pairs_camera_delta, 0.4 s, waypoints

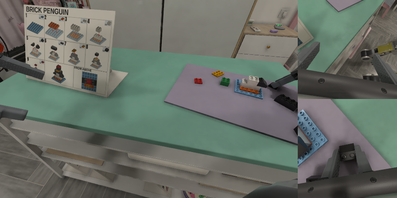R 520 -64 560, -29 38 88, 82 -38 43, 30. L -241 -16 279, 75 30 59, 25 70 -67, 110. Base. Camera 355, 0 -75 -67

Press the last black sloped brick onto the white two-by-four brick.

R: position x=-12 y=-26 z=-23 rotation rx=+0.0 ry=-1.2 rz=-1.7 grip=-30 | base forward=+0 left=+0 turn_left=+0.0
